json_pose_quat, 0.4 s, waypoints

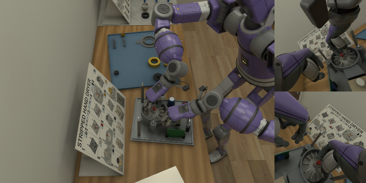R 556 6 107, 0 0 -100, 100 -3 0, 22, tips 15 28 124, 24 65 125, 6 65 125, -10 40 66. L 548 121 133, 24 -9 -97, -91 33 -26, 12, tips 15 -33 124, 23 -60 125, 6 -60 126, -10 -40 66. Base. Camera 905 560 1027, -27 -57 -78, -90 44 -1
{"right": {"position": [0.556, 0.006, 0.107], "rotation": [0.002, 0.718, 0.696, 0.001], "gripper": 0.022, "thumb": [0.015, 0.028, 0.124], "index": [0.024, 0.065, 0.125], "middle": [0.006, 0.065, 0.125], "ring": [-0.010, 0.040, 0.066]}, "left": {"position": [0.548, 0.121, 0.133], "rotation": [0.073, -0.570, 0.811, -0.108], "gripper": 0.012, "thumb": [0.015, -0.033, 0.124], "index": [0.023, -0.060, 0.125], "middle": [0.006, -0.060, 0.126], "ring": [-0.010, -0.040, 0.066]}, "base": [0.000, 0.000, 0.000]}

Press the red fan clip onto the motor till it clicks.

{"right": {"position": [0.556, 0.007, 0.104], "gripper": 0.013, "thumb": [0.015, 0.033, 0.124], "index": [0.024, 0.060, 0.125], "middle": [0.006, 0.060, 0.125]}, "left": {"index": [0.023, -0.061, 0.126], "middle": [0.006, -0.060, 0.125]}, "base": [0.000, 0.000, 0.001]}
